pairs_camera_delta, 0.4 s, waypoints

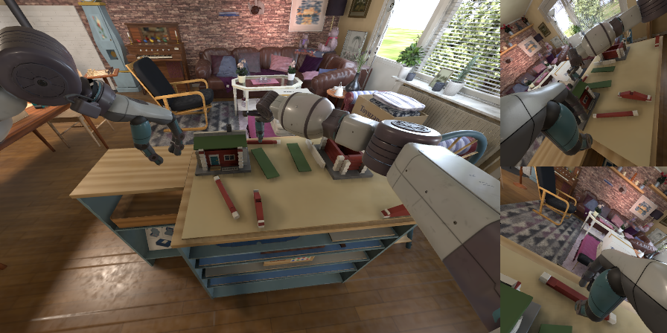R 52 -162 925, 0 74 67, -2 -67 74, 31, tips 21 32 153, 30 83 155, 5 84 155. L -224 -36 462, 0 74 67, -57 55 -61, 31, tips 21 -32 153, 30 -83 155, 6 -83 155. Base. Head -6 42. Camera 1415, 0 -74 -67

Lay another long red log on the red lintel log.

R: position x=+1 y=+20 z=+18 rotation rx=+0.0 ry=+0.7 rz=-0.1 grip=+1 thumb thumb_x=+0 thumb_y=+0 thumb_z=+0 index index_x=+0 index_y=+0 index_z=+0 middle middle_x=+0 middle_y=+0 middle_z=+0 | L: position x=+0 y=+0 z=+0 grip=+1 thumb thumb_x=+0 thumb_y=+1 thumb_z=+0 index index_x=+0 index_y=+0 index_z=+0 middle middle_x=+0 middle_y=+0 middle_z=+0 | base forward=+0 left=+0 turn_left=+0.0
